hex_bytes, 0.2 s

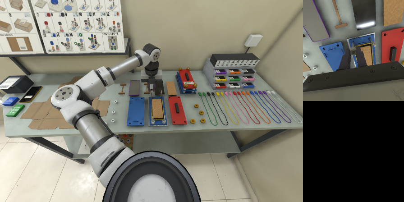R 1 473 489, 0 100 0, 100 0 3, 17. Base. Head 0 50. Camera 575, 0 77 64, 100 0 0

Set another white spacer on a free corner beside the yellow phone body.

7FE80C926800800800EAC800800800800800
